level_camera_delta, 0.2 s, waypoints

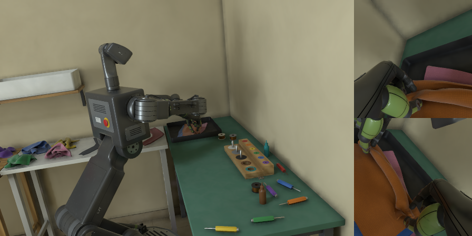R 39 624 1778, 5 100 5, 89 -7 45, 7, tips 15 31 124, 15 63 125, 6 43 73, -10 40 64, -21 39 58. L 53 627 1968, 12 99 4, -83 12 -55, 7, tips 15 -31 124, 15 -63 125, 6 -43 73, -10 -41 63, -22 -40 58. Base. Camera 663, -4 29 96, 99 12 0

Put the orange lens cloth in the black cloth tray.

R500500500500500500504t500498500i500502500m500500501r500500503l500500501 L500500500500500500503t500503500i500498500m500500501r500500502l501500501 B500500500
